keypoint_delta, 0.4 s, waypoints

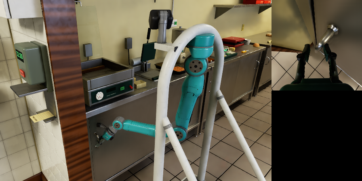R -262 961 1276, -65 75 7, 10 -1 99, 39. Camera 1590, 0 40 92, 100 0 0

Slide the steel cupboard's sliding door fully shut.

R512487495498500484500501510
